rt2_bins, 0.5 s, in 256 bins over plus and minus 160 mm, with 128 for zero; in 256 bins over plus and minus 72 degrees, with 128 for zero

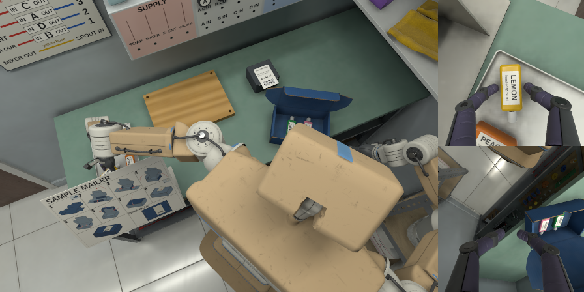R 448 -55 155, 20 29 -94, -36 91 20, 20, tips 0 -19 146, 0 18 146. L -240 665 23, -34 -1 -94, -1 100 0, 44, tips 0 31 146, 0 -30 147. Base. Camera -145 42 1173, 25 28 -93, 67 -74 -4

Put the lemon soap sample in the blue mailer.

0 128 128 128 128 128 128 214 128 128 128 128 128 128 128 128 128 128 128 128 215 128 122 127 128 134 127 128 128 128
